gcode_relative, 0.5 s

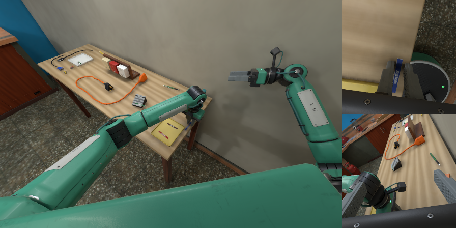R 578 -371 275, 51 82 -25, 74 -57 -36, 110. L 529 -194 15, -1 1 -100, -71 -70 0, 16. Camera 130 -16 620, 62 -10 -78, -16 -99 0

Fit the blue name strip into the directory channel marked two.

T2 G91 G1 X-10.9 Y11.6 Z-4.2
